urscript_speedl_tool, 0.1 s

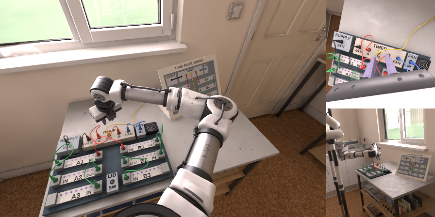R -247 489 440, -25 94 25, 71 0 70, 26. Base. Camera 652, 0 69 72, 100 0 0

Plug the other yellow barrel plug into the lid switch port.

speedl(in_tool([0.038, 0.093, -0.060, 0.23, -0.45, -0.92]), a=5)
rq_move(195)
set_base([0.000, 0.000, 0.00])
